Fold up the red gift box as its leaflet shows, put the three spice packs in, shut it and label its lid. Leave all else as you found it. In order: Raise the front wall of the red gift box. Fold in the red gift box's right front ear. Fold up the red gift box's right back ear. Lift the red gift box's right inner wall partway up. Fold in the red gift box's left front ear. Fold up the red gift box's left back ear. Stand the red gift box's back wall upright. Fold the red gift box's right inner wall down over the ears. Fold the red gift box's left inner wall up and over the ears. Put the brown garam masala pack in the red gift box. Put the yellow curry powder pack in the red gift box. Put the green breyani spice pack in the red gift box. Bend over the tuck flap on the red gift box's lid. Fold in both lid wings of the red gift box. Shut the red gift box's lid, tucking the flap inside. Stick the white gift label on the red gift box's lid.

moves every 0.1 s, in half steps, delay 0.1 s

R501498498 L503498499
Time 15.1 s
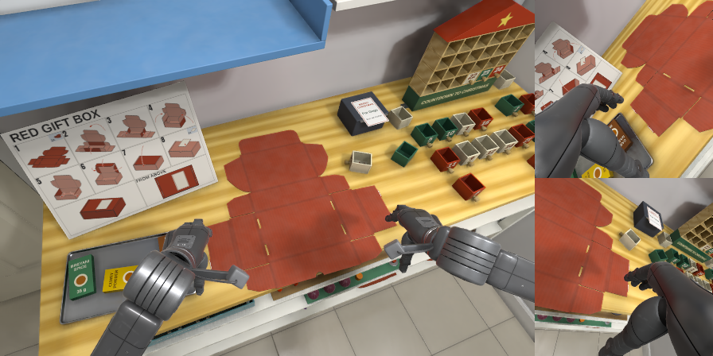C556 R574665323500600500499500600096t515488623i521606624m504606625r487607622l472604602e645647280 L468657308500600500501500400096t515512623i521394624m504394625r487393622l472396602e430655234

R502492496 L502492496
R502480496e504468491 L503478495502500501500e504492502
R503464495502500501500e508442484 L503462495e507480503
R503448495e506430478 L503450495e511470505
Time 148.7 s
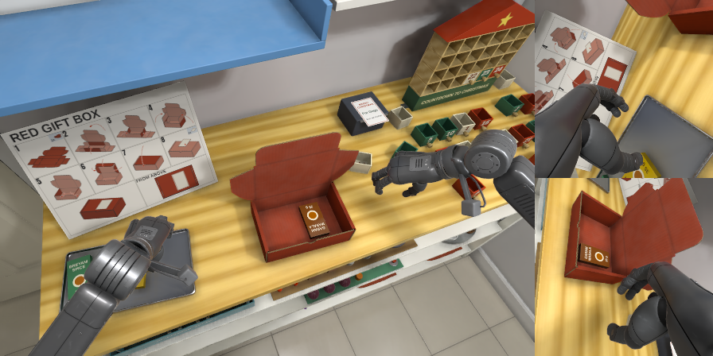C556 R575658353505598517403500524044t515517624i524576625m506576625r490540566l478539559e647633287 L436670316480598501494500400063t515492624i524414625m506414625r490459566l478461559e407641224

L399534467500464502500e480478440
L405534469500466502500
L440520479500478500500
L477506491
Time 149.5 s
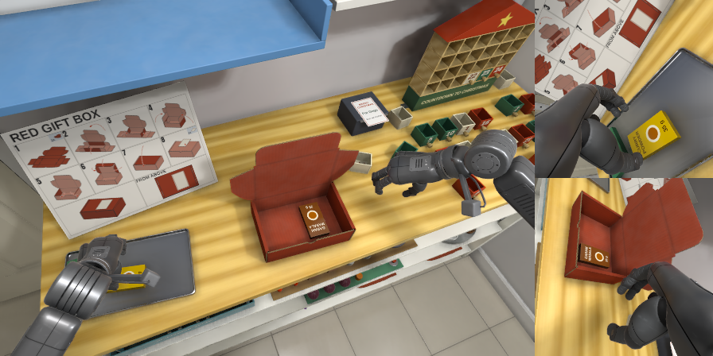C556 R575658352505598517403501524044t515517624i524576625m506576625r490540566l478539559e647633287 L417676310480598497516500401063t515492624i524414625m506414625r490459566l478461559e404637214

L502502498t500502500i500498500m500498500
L504526498
L504552498
L504564498
L504558500
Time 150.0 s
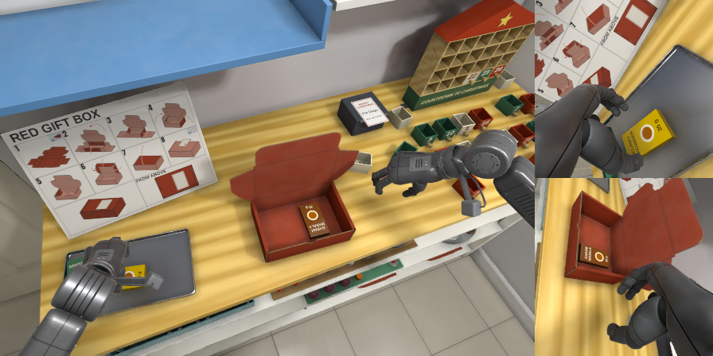C556 R575658352505598517403501524044t515517624i524576625m506576625r490540566l478539559e647633287 L418684310480598496516500401066t515494624i524412625m506412625r490459566l478461559e405640213

L504548500
L502538498
L500522498
hold
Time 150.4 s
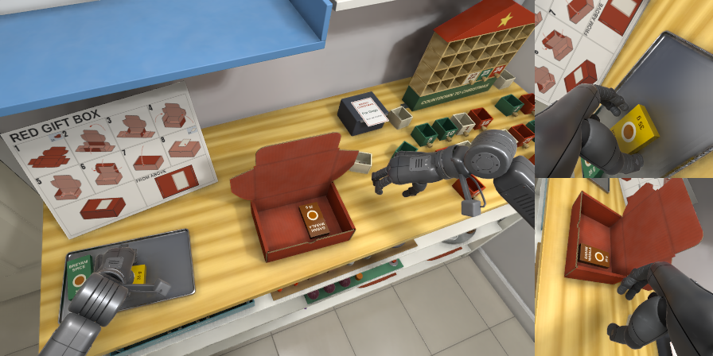C556 R575658352505598517403501524044t515517624i524576625m506576625r490540566l478539559e647633287 L418693310480598496516500401066t515494624i524412625m506412625r490459566l478461559e406643213

hold
hold
Lt500495500i500505500m500505500
hold
Lt500495500i500505500m500505500
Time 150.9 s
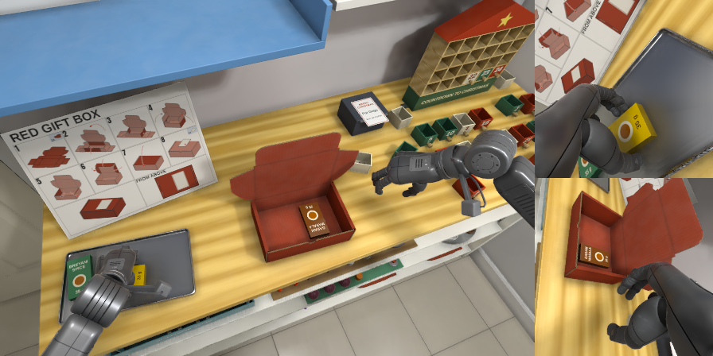C556 R575658352505598517403501524044t515517624i524576625m506576625r490540566l478539559e647633287 L418694310480598497516500401059t515490624i524416625m506416625r490459566l478461559e406643213

Lt500495500i500505500m500505500
Lt500496500i500505500m500505500
Lt500496500i500505500m500505500
Lt500501500i500501500m500501500
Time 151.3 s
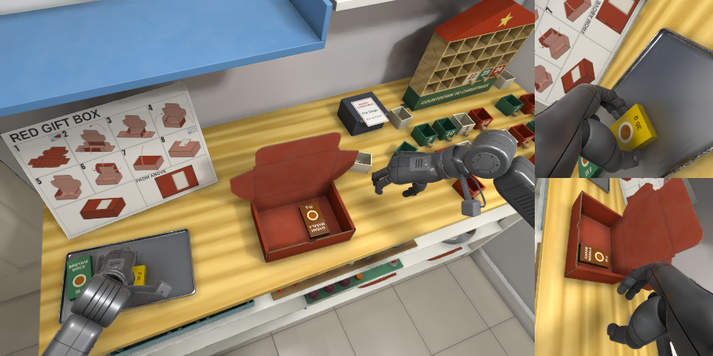C556 R575658352505598517403501524044t515517624i524576625m506576625r490540566l478539559e647633287 L418694310480598497516500401052t515488624i524421626m506421626r490459566l478461559e406643213

Lt500495500i500501500m500501500
Lt501490499i500503499m500503499r500500497l501500498
hold
Lt501491499i499505500m500505499r500500497l501499497
Lr500500497
Lt500492499m500506499l501500498
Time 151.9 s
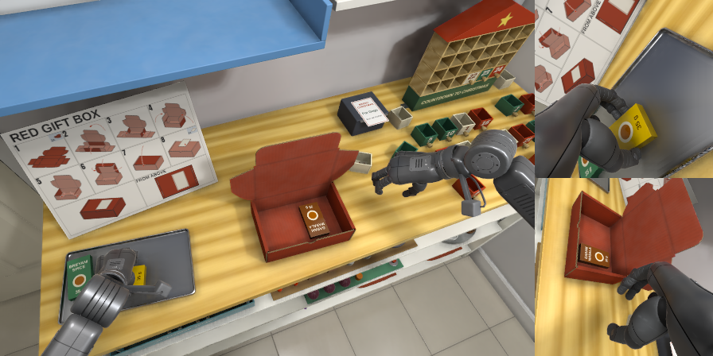C556 R575658352505598517403501524044t515517624i524576625m506576625r490540566l478539559e647633287 L418694310480598497516500401050t515486624i523421626m506421625r491459561l479460556e406643213

Lm500505499r499500497l500500498
hold
L502492498t500491499r500499497l500500498
L502462498
L502426500r500499498l500499498
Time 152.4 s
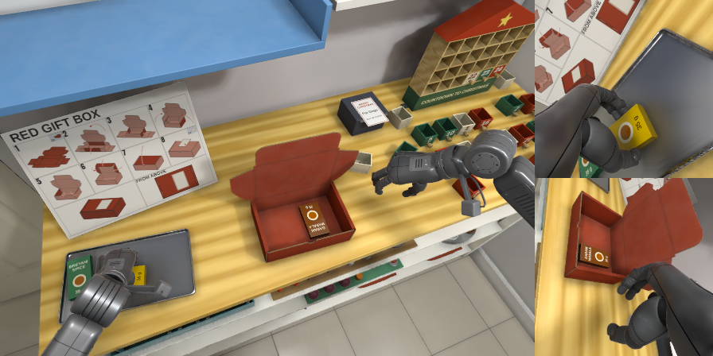C556 R575658352505598517403501524044t515517624i524576625m506576625r490540566l478539559e647633287 L418691310480598497516500401050t515486624i523421626m506421625r490459558l479460553e406643213

L504406500500502500500
L514408502500506500500
L539422508500516500500r500499499l500499499
L563440515500526500500
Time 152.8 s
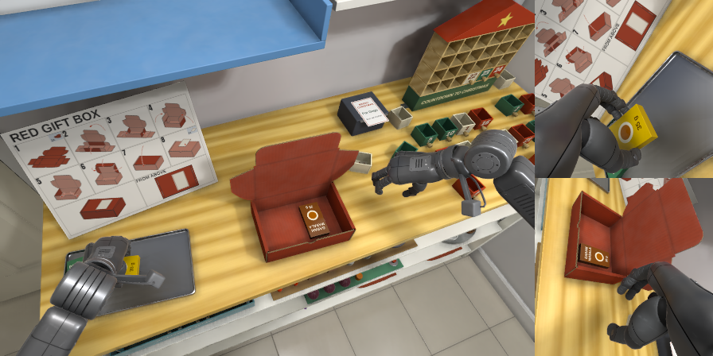C556 R575658352505598517403501524044t515517624i524576625m506576625r490540566l478539559e647633287 L422673311479598498511500401050t515486624i523421626m506421625r490458557l478459552e405638216

L580464521500534500500
L586486523500538500500e511510543
L590498524500540500500
L588498522500538500500
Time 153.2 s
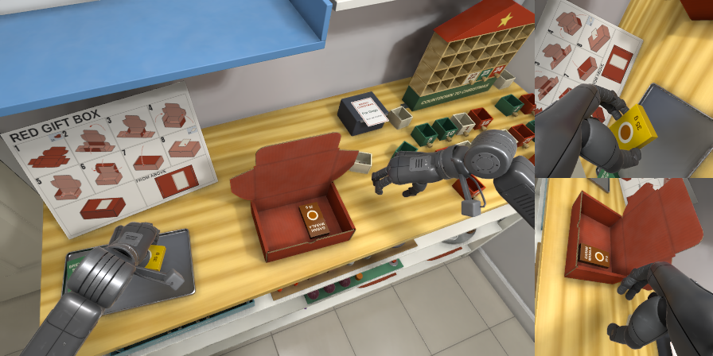C556 R575658352505598517403501524044t515517624i524576625m506576625r490540566l478539559e647633288 L439669316479598503485500401050t515486624i523421626m506421625r490458556l478458551e407641225

L588498522500538500500
L588498522500538500500
L588500522500538498500
L588500522500538498500
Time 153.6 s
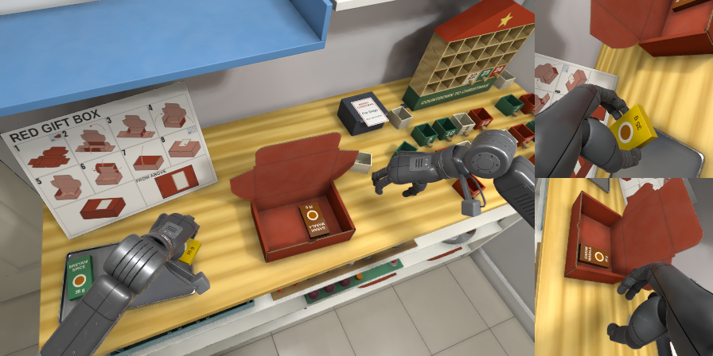C556 R575658353505598517403501524044t515517624i524576625m506576625r490540566l478539559e647633288 L458669321481598508458500409050t515486624i523421626m506421625r490458556l478458551e412644236

L588498522500538500500
L586498521500538500500
L588498522502538500500
L588498522502538498500
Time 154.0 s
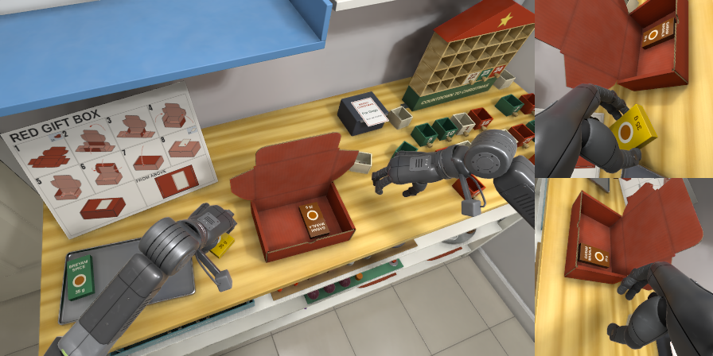C556 R575658353505598517403501524044t515517624i524576625m506576625r490540566l478539559e647633288 L477669327484598513435499424050t515486624i523421626m506421625r490458556l478458551e420647247

L586498521500538498500
L586498521500538500500
L586498521500538500500
L586498521500538500500
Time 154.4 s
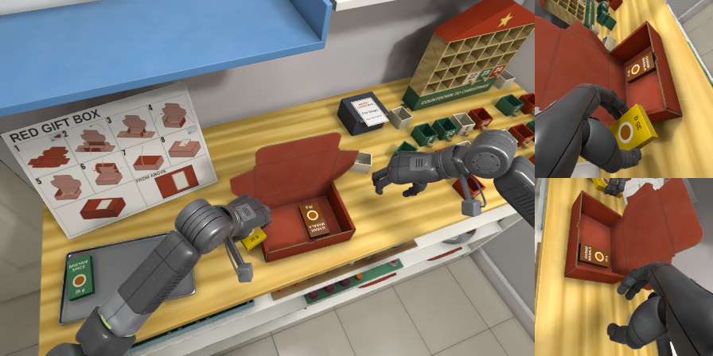C556 R576658353505598517403501524044t515517624i524576625m506576625r490540566l478539559e647633287 L495669332488598517416499445050t515486624i523421626m506421625r490458556l478458551e430648259

L590498526500538498500
L593498528502534498500
L597498533502528498500
L596498539502520500500
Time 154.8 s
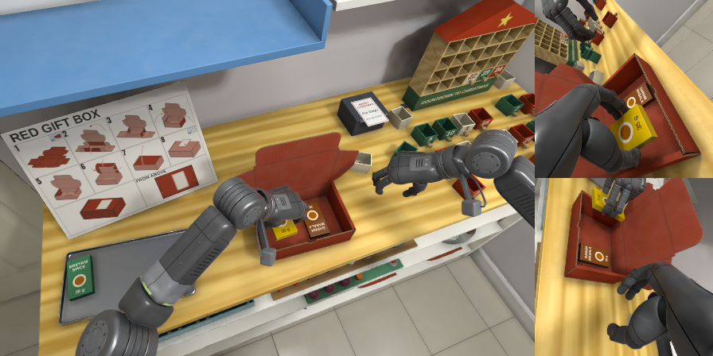C556 R576658353505598517403501524044t515517624i524576625m506576625r490540566l478539559e647633287 L515670338493598519406500467050t515486624i523421626m506421625r490458556l478458551e444647271

L594502542500510500500
L586512544500504500500e582482539
L561536531
L532560518
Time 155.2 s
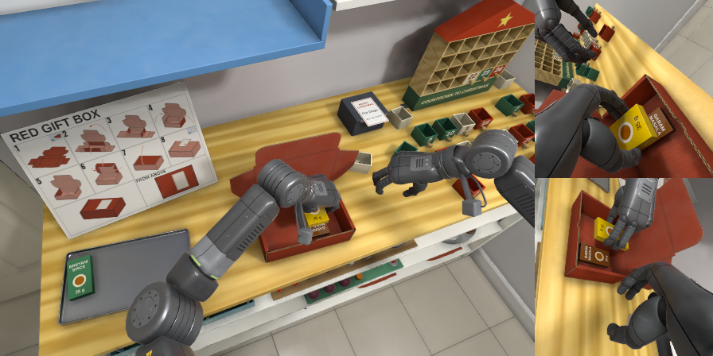C556 R576658353505598517403500524044t515517624i524576625m506576625r490540566l478539559e647633287 L533673347494598519404499472050t515486624i523421626m506421625r490458556l478458551e461644279

L509576507
L500572502
L496556498
L498538498
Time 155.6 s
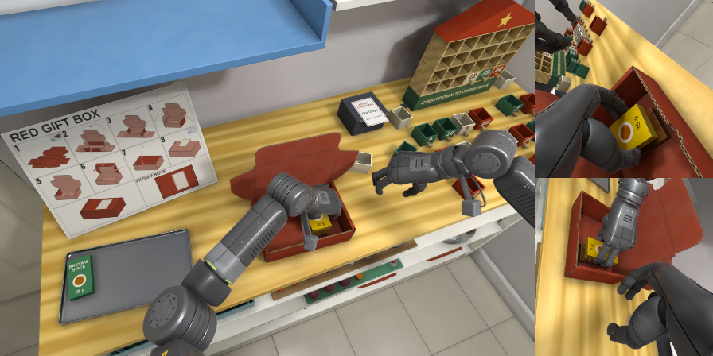C556 R575658353505598517403501524044t515517624i524576625m506576625r490540566l478539559e647633288 L534687349494598519404499472050t515486624i523421626m506421625r490458556l478458551e463649277

L498520498
hold
hold
hold
Lt500495500i500502500m500502500
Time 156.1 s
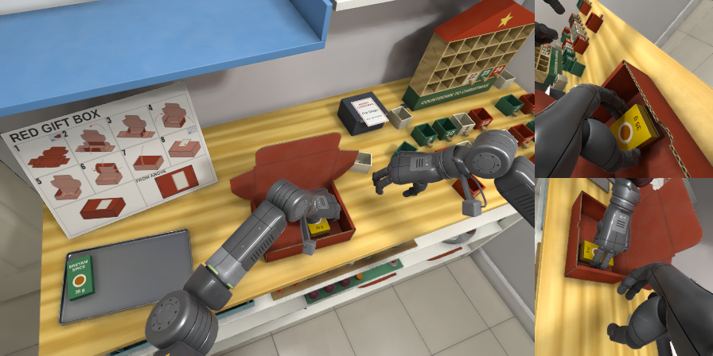C556 R576658353505598517403500524044t515517624i524576625m506576625r490540566l478539559e647633287 L534690349494598520404500472051t515487624i523422626m506421625r490458556l478458551e464652276

Lt500501500i500501500m500501500
Li500499500m500499500
Lt500501500i500498500m500498500
Lt500502500i500497500m500497500
Lt500503500i500497500m500497500
Lt500504500i500494500m500495500r500501502l500501501
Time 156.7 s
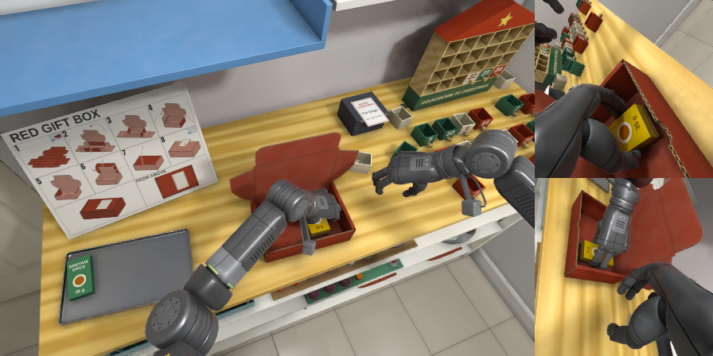C556 R576658353505598517403500524044t515517624i524576625m506576625r490540566l478539559e647633287 L534691349494598520404500472056t515490624i523419626m506419625r490458556l478458551e464652276

Lr500502506l501502505
Lm500497500l500501504
Ll500501503
Lr500500502l500500502
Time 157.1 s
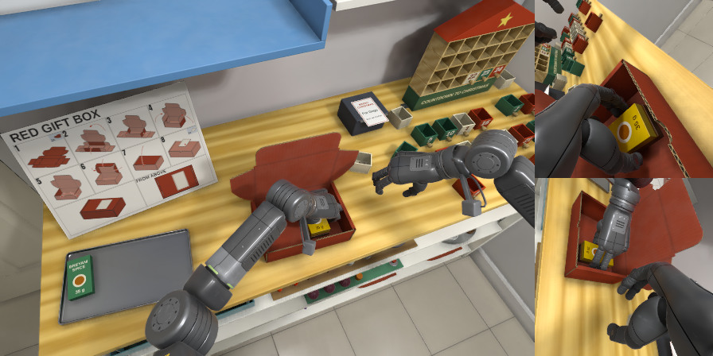C556 R576658353505598517403500524044t515517624i524576625m506576625r490540566l478539559e647633287 L534691348494598520404500472063t515493624i523414626m506414625r490460562l478460556e464652276

Lr500500502
L498490498r500500502l500500502
L498476498r500500502
L498448498r500500502l500500502
L498414496l501500501
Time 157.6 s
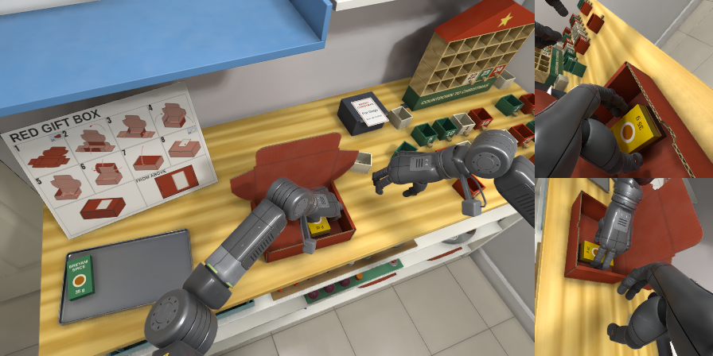C556 R576658353505598517403500524044t515517624i524576625m506576625r490540566l478539559e647633287 L534686349494598520404500472064t515493624i523414626m506414625r490460565l478460558e463650277

L481402490l501500501
L450414482
L418442475500498500500e431478484
L401472471
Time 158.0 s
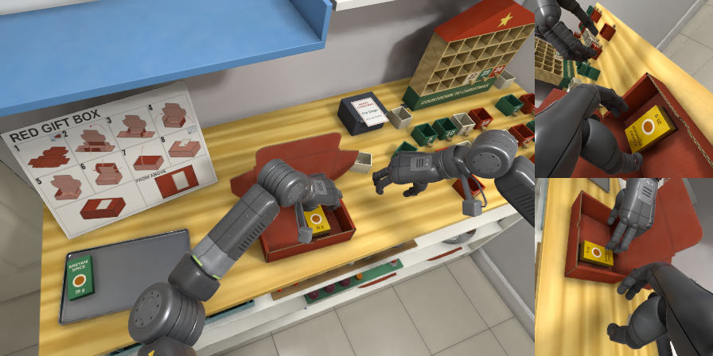C556 R576658353505598517403500524044t515517624i524576625m506576625r490540566l478539559e647633287 L526669346494598520404500472064t515493624i523414626m506414625r490460566l479460559e455643277

L391490468498498502500
L391498468498498502500
L391496468
L391496468500498502500
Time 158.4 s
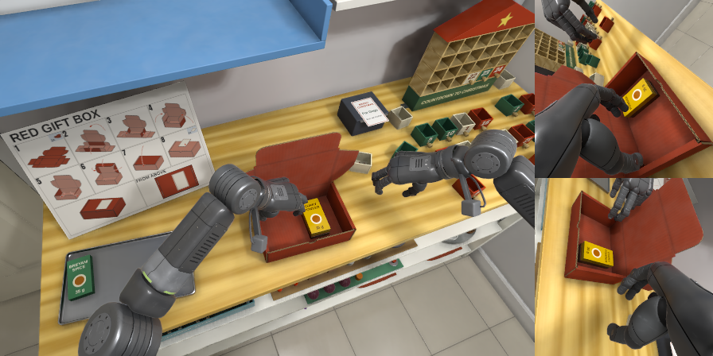C556 R576658353505598517403500524044t515517624i524576625m506576625r490540566l478539559e647633287 L503668339493598520405499470064t515493624i523414626m506414625r490460566l479460559e438644267

L391498466
L391498468498498502500
L389496468
L389496468498498502500
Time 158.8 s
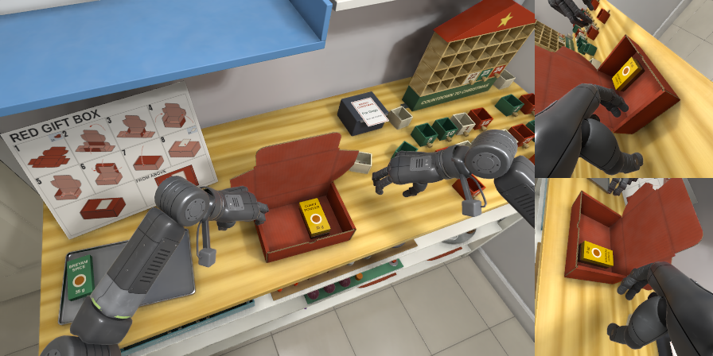C556 R576658353505598517403500524044t515517624i524576625m506576625r490540566l478539559e647633287 L480668333491598519405498469064t515493624i523414626m506414625r490460566l479460559e425644256

L391496468500498502500
L393498468500498502500
L391496468e458482445
L391496468498498502500e461480448
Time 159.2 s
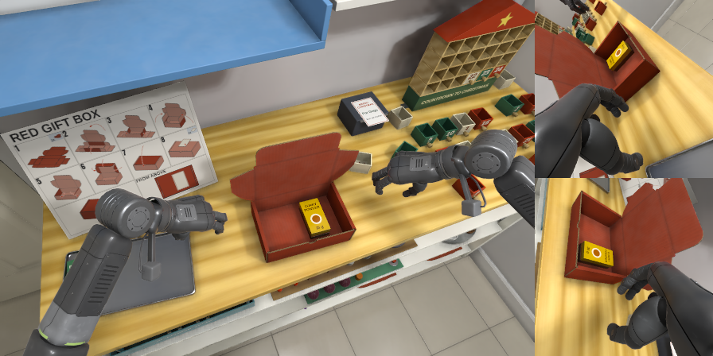C556 R575658352505598517403500524044t515517624i524576625m506576625r490540566l478539559e647633287 L457667327490598519405497468064t515493624i523414626m506414625r490460566l479460559e415642243

L391496468e467480450
L391498468500498502500
L391498468500498502500
L391498468500498502500
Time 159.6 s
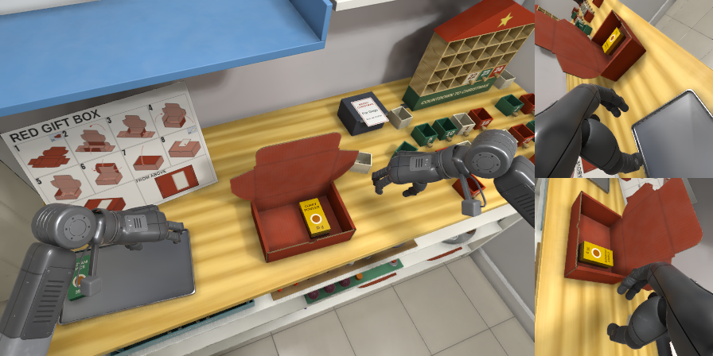C556 R575658352505598517403500524044t515517624i524576625m506576625r490540566l478539559e647633287 L434667320489598518406496466064t515493624i523414626m506414625r490460566l479460559e409638233

L393502468498498502500
L393508468
L395518468500498502500
L395524470500498504500
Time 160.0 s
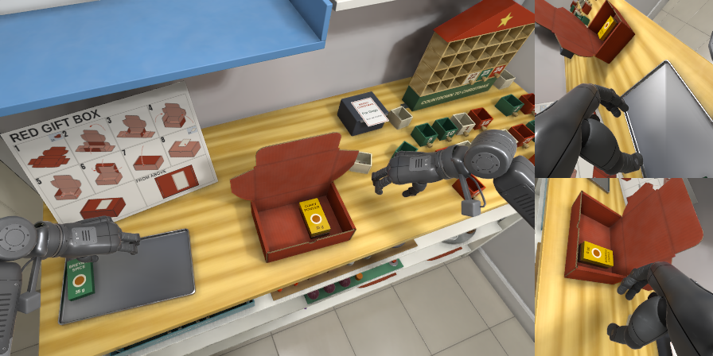C556 R575658353505598517403501524044t515517624i524576625m506576625r490540566l478539559e647633287 L411669314488598518406495465064t515493624i523414626m506414625r490460566l479460559e406636227

L397528469
L399530469500498502500
L422522475500498502500
L461510488
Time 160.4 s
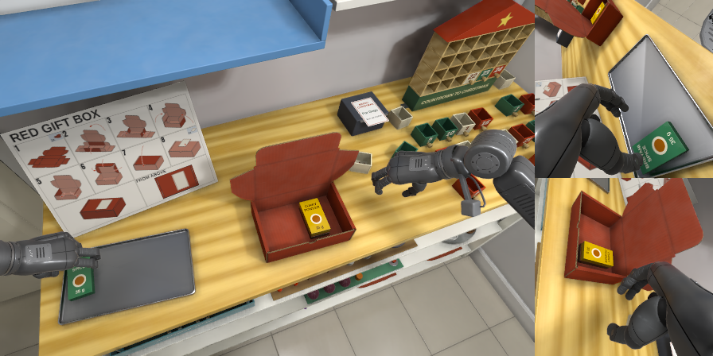C556 R575658352505598517403501524044t515517624i524576625m506576625r490540566l478539559e647633287 L391675308487598517407494464064t515493624i523414626m506414625r490460566l479460559e406636227

hold
hold
hold
hold
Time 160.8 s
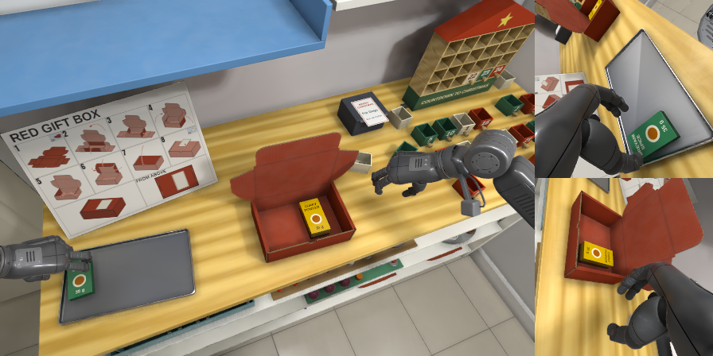C556 R575658353505598517403501524044t515517624i524576625m506576625r490540566l478539559e647633287 L390676308487598517407493464064t515493624i523414626m506414625r490460566l479460559e406636227

hold
L500524498t500502500i500498500m500498500
L498552498e502512496
L498564498500498500500
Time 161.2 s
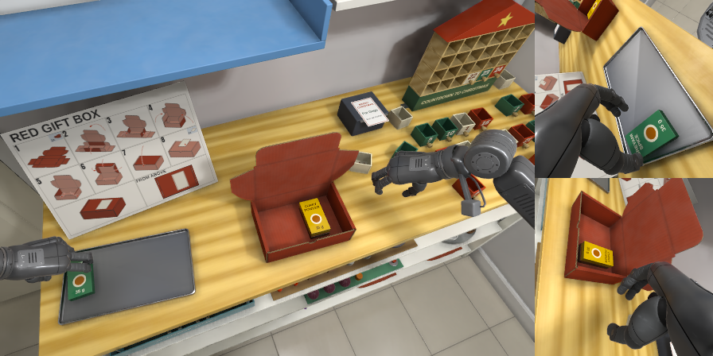C556 R575658352505598517403501524044t515517624i524576625m506576625r490540566l478539559e647633287 L389681308486598517407493464066t515494624i523412626m506413625r490460566l479460559e407637227

L498558498
L502550498
L504538498
L512520503
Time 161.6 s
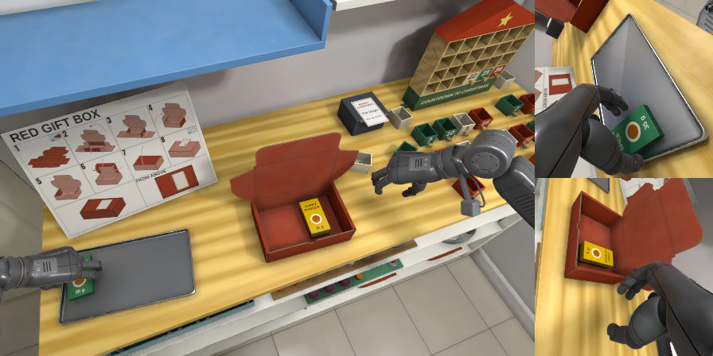C556 R575658353505598517403501524044t515517624i524576625m506576625r490540566l478539559e647633287 L389692308486598517407493463067t514494624i523412626m506413625r490460566l479460559e408641227

L521506506
L527498509
L527496507
L516498502503500492500
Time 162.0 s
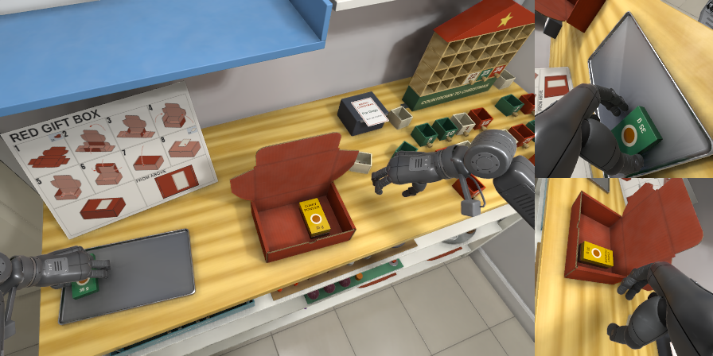C556 R575658353505598517403501524044t515517624i524576625m506576625r490540566l478539559e647633287 L393693310486598517407493463067t514494624i523412626m506413625r490460566l479460559e408642227

L502500498505500487500
L494502497
L494500495502500496500
hold
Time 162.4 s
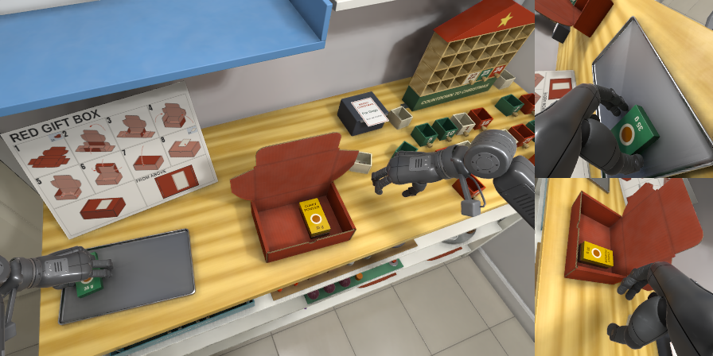C556 R575658353505598517403501524044t515517624i524576625m506576625r490540566l478539559e647633287 L394694310492598519407500463067t514494624i523412626m506412625r490460566l479460559e409643228

hold
hold
Lt501494500i500503500m500505500
hold
Li500503500m500505500
